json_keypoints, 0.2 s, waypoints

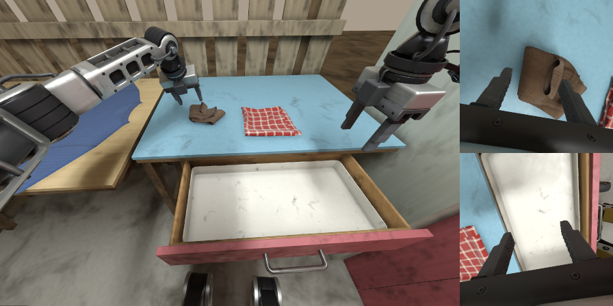R 404 -261 284, 0 0 -100, -99 -14 0, 65. L 663 180 222, 42 -8 -90, 16 -97 16, 66. Base. Head 3 46. Camera 120 4 504, 70 4 -72, 5 -100 0
{"right": {"points": [404.4, -261.4, 404.3, 446.6, -255.5, 284.3, 362.4, -267.1, 284.2]}, "left": {"points": [612.7, 189.5, 330.7, 670.1, 138.6, 229.0, 656.4, 222.1, 215.5]}, "base": [0.0, 0.0, 0.000], "head": [0.053, 0.801]}

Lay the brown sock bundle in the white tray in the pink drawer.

{"right": {"points": [404.7, -261.5, 404.0, 446.8, -255.7, 284.1, 362.7, -267.3, 284.0]}, "left": {"points": [612.2, 188.4, 330.4, 669.7, 137.5, 228.7, 656.1, 221.1, 215.3]}}
